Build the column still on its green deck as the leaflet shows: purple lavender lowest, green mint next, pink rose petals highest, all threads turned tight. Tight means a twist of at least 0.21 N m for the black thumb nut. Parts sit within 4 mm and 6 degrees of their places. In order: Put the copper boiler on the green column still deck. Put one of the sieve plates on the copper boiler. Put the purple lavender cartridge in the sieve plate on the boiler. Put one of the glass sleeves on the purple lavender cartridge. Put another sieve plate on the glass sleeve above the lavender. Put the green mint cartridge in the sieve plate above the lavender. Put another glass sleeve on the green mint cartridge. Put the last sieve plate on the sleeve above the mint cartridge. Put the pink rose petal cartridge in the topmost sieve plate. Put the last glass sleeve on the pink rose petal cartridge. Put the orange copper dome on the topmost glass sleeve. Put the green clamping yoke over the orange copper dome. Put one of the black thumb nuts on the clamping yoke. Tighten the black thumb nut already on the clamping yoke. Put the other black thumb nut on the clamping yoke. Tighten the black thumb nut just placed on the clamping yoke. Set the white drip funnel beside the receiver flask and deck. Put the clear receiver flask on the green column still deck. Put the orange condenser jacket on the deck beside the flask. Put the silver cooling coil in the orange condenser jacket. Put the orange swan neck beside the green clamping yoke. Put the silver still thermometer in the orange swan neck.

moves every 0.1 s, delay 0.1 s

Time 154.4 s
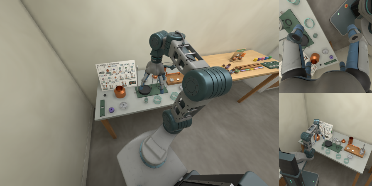C548 R524605367500600500414500449160t500407658i593500658m500593658r407500658e550549302

hold
R500497500
R500490500e500491500
R500482500e500482500
R500477500e500477500
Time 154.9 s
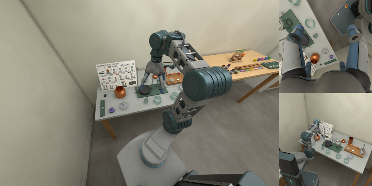C548 R524604367500600500414500449160t500407658i593500658m500593658r407500658e551550303

R500479500e500478500
R500485500e500484500
hold
hold
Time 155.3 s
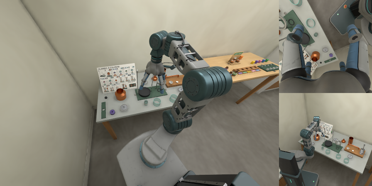C548 R524605367500600500414500449160t500407658i593500658m500593658r407500658e551549303

hold
hold
R491501507t500502500i498500500m500498500r502500500e491501503
R482503515t500505500i495500500m500495500r505500500e473503503
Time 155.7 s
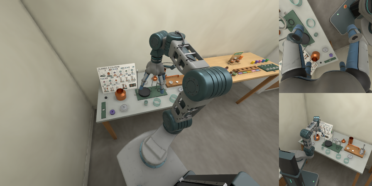C548 R523605367500600500414500449160t500407658i593500658m500593658r407500658e550548303

R473508520e463503508
R468509520t500508503i488500504m500488504r512500504e467500516
R476506516t500501500i499500500m500499500r501500500
R488504509t500508502i488500503m500488503r512500503
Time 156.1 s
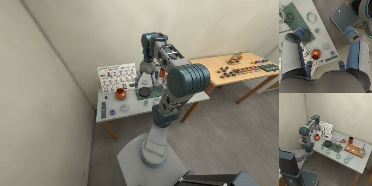C548 R513609375500600499414500449152t500414659i585500659m500585659r415500659e539549307

Rt500514502i479500503m500479503r521500503
Rt500497498i505500498m500505498r495500498
hold
R500500501i515500496m500515496r485500496
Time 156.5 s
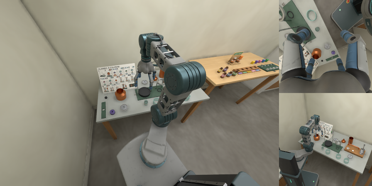C548 R511609377500600500414500449140t500419659i577500661m500577661r423500661e536549309

R497501504500502500500t500496499
R492503510500504500500
R486507517500507500500
R480511523500510500500
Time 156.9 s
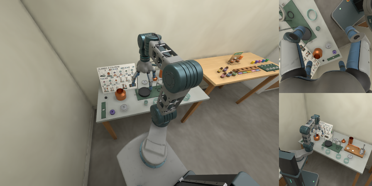C548 R508610380500600500412500453157t500412657i588500658m500588658r412500658e535549312

R474514529501513500500
R468519534501515500500
R464524538500517500500
R460530540500519500500
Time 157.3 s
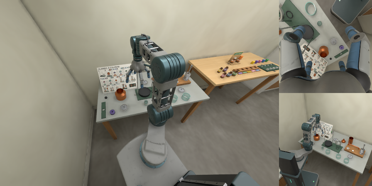C548 R496617393500600500404500471157t500412657i588500658m500588658r412500658e526549324

R457536539501520500500
R455542537502521500500
R454546534502521500500
R454550531501521500500
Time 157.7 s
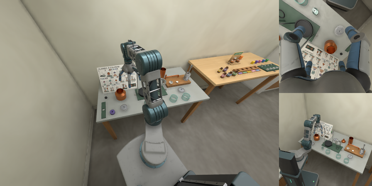C548 R478633409501600499400501501157t500412657i588500658m500588658r412500658e511554343

R456552526501521501500
R459552521502520501500
R463550516502518501500
R468546512501516501500
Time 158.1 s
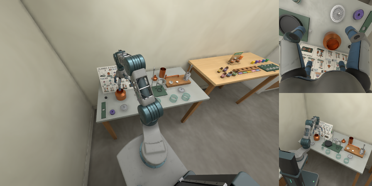C548 R460655419501600499405501531157t500412657i588500658m500588658r412500658e494567358

R473541508501514501500
R479535505501512500500
R484527503501509500500
R490518502501506501500
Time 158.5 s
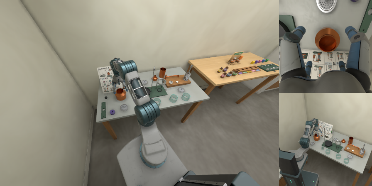C548 R449672422501600499413501549157t500412657i588500658m500588658r412500658e483578365

R496508500501503501500
R499502500
hold
hold
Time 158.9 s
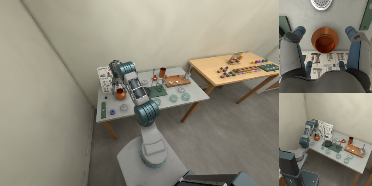C548 R447676423500600500415500553157t500412657i588500658m500588658r412500658e481581366

hold
R501510498t500506500i496500500m500496500r504500500
R502522497
R502530498i496500500m500496500r504500500
R502532499t500503501i496500501m500496501r504500501
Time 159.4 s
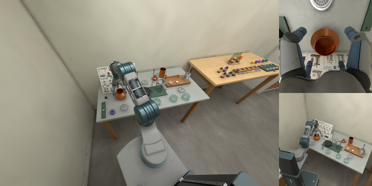C548 R448682422500600500415500553148t500417657i584500658m500584658r416500658e480584367

R501528500t500509501i487500502m500487502r513500502
R500521500t500503501i497500501m500497501r503500501
R500511500t500505501i492500501m500492501r508500501
Rt500495499i506500498m500506498r494500498
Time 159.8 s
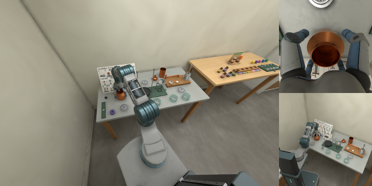C548 R448692422500600500415500553134t500423658i576500659m500576659r424500659e479589369

Rt500495499m500505498r495500498
hold
Rt500505499i496500499m500496499r504500499
Rt500511500i489500500m500489500r511500500
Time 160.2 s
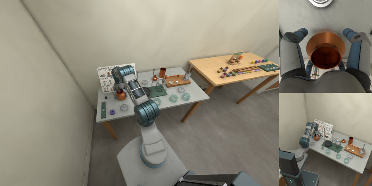C548 R448693422500600500415500553143t500419658i581500658m500581658r419500658e479589370

Rt500512500i488500500m500488500r512500500
Rt500511500i488500500m500488500r512500500
Rt500508501i488500501m500488501r512500501
Rt500501500i500500499m500501500r504500500
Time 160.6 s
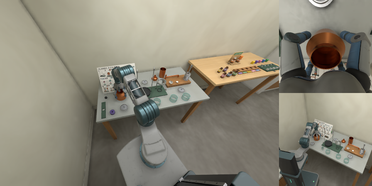C548 R448693422500600500415500553119t500432657i569500658m500569658r431500658e479589370

Rt500510500i486500500m500485500r514500500
Rt500521498i469500497m500468497r531500497
Rt500532495i452500491m500452490r546500490
Rt500528497i457500493m500457493r542500493
R500498500t500523498i464500495m500464495r535500495
R500487499t500518499i471500497m500470497r528500497
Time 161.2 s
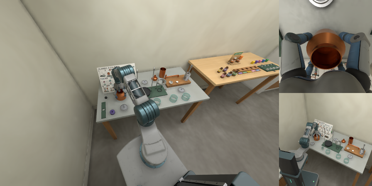C548 R448693422500600500415500553113t500435657i567500657m500567658r435500658e479589370

R503473496t500515499i475500498m500475498r523500498e508483493
R512461489t500513500i479500499m500478499r520500499e516469487
R523457483t500511500i481500499m500480499r518500499e523462483
R530460478i482500500m500481500r517500500
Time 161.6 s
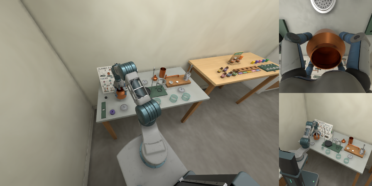C548 R451681419500600500415500553114t500434657i567500657m500568658r434500658e483582366

R535466476
R540472477i480501499m500480499
R544476480t500513500i478501499m501478499r520501499
R547480483i477501499m501477499r521501499
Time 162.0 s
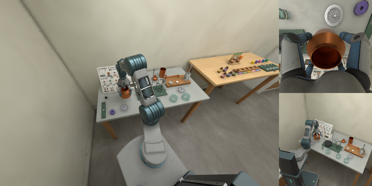C548 R469667408500600501415499553114t500434657i568500657m500568658r434500658e499563354

R549484486t500514500i477501499m501476499r521501499
R551488489i477501499m501477499r521501499
R553491493
R553494499
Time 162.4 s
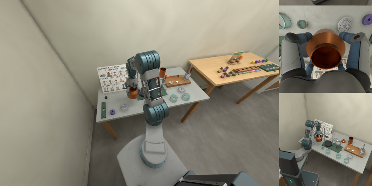C548 R488662404499600501415499552114t500435657i568500658m500568658r434500658e510557349

R553498504i476501499m501476499r521501499
R550502511
R546506518
R535511529i476501499m501476499r521501499
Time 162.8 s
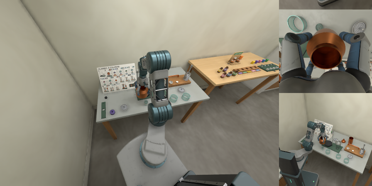C548 R510663407499600500415500552114t500435657i568500658m500568658r435500658e522556348

R522515538i476501499m501476499r521501499
R509519543i476501498m501476498r521501498
R499520544i476501498m502476498r521501498
R493519538i475501498m502476498r521501498
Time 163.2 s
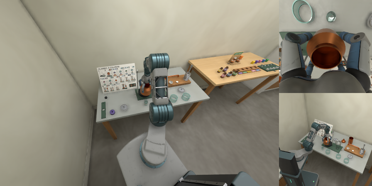C548 R518670423500600499415500553114t500435657i568500658m500567658r435500658e525565360

R491517530i477501499m502477499r520501499
R493515518i477501499m502478499r520501499
R496513508t500513500i477502499m502478499r519502499
R498507502i478502499m502478499r519502499
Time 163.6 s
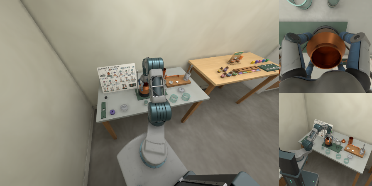C548 R516678433500600499415500553114t500435657i568500658m500567658r435500658e523577371

Ri478502499m502478499r519502499
R499498500i478502499m502478499r519502499
Ri477502499m502478499r519502499
R500499500i477502499m503478499r519502499
R501500500i477502499m503478499r519502499
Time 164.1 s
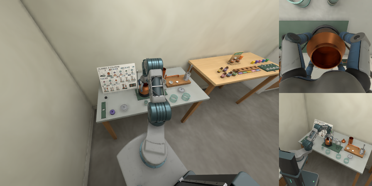C548 R516680434500600500415500553114t500435657i568500658m500567658r435500658e522578372

R502502500i477502499m503478499r519502499
R501503500i477502499m503477499r519502499
R500503500i477502499m503478499r519502499
R500504500i477502499m503478499r519502499
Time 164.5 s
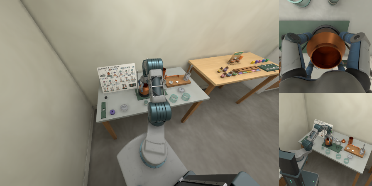C548 R516681434500600500415500553114t500435657i568500658m500567658r435500658e522579373

R500504500i477502499m503478499r519502499
R500504500i477502499m503478499r519502499
R500503500i477502499m503478499r519502499
Ri477502499m503477499r519502499
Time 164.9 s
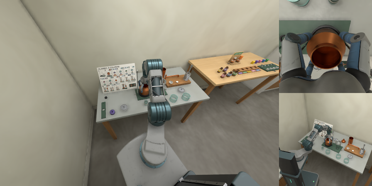C548 R516684434500600500415500553114t500435657i568500658m500567658r435500658e522580374

Ri477502499m503477499r519502499
Ri477502499m504478499r519502499
Ri477502499m504478499r519502499
R500502499t500509500i483502500m503483500r514502500
R500501499t500503500i494501500m501494500r505501500
R500500499t500499500i501500500m500501500r499500500
Rt500497500i503500500m500503500r497500500
Rt500495500i505500500m500505500r495500500
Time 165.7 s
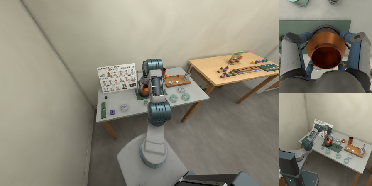C548 R516684434500600500415500553117t500433657i570500657m500569658r433500658e522580374

Rt500482500i517500500m500517500r483500500
Rt500484500i513500500
Rt500490500i508500500m500509500
R500497501t500507500i493500500m500493500r505500499
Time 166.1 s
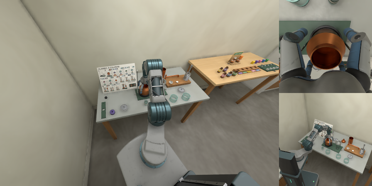C548 R516684434500600500415500553148t500417658i583500658m500584658r419500658e522580374

R500486501t500512500i489500500m500489500r510500500
R500474499t500511500i489500500m500489500r510500500
R501465495t500511500i489500500m500490500r511500500
R503463490t500511500i489500500m500489500r510500500
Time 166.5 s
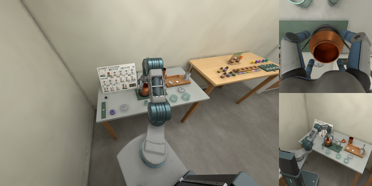C548 R516676434500600500415500553127t500428658i573500658m500574658r427500658e522577372

R505468478t500511500i489500500m500489500r510500500
R506475465t500511500i489500500m500489500r511500500
R501484457t500511500i489500500m500489500r511500500
R493491454t500512500i489500500m500489500r511500500e504476466
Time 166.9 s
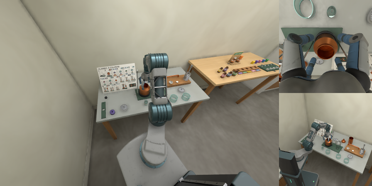C548 R518664423500600501415499553100t500443658i560500658m500561658r439500658e524565361

R479497458t500512500i488500500m500489500r512500500e497482471
R468500464t500513500i488500500m500488500r512500500
R458504472t500513499i487500499m500487499r513500499
R455506477t500511499i487500499m500487499r513500499
